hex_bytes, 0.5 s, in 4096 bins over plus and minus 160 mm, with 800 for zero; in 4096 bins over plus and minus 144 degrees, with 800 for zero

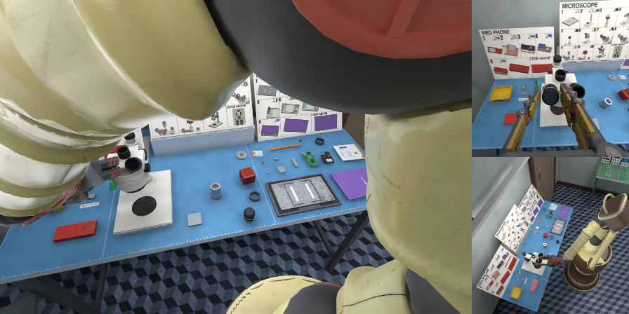R -319 419 397, -16 63 76, 98 -1 22, 46. Base. Camera 695, 1 69 72, 100 -1 0

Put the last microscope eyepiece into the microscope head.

82084964B7FC7F68069F9800800800
